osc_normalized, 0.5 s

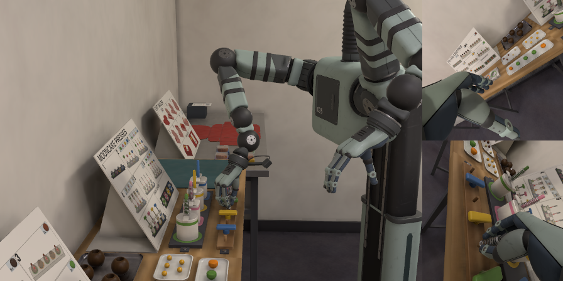R 405 -70 27, 0 0 -100, 90 44 0, 8, tips 13 27 104, 20 48 106, 6 49 105, -8 34 52. L 308 471 273, 0 0 -100, -100 0 0, 81, tips 13 10 103, 18 -89 104, 3 -89 105, -11 -90 102. Base. Camera 805 1329 625, -23 -94 -26, -97 25 -2

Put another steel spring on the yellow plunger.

[0.219, -0.137, 0.547, 0.000, 0.000, 0.000, 1.00, -0.003, -0.007, 0.002, 0.001, -0.006, 0.000, 0.000, 0.000, 0.000, 0.000, 0.000, -0.010, -0.002, 0.002, 0.000, 0.000, 0.000, 0.000, -1.00, 0.000, 0.000, 0.000, 0.000, 0.000, 0.000, 0.000, 0.000, 0.000, 0.000, 0.000, 0.000, 0.000, 0.000, 0.000]
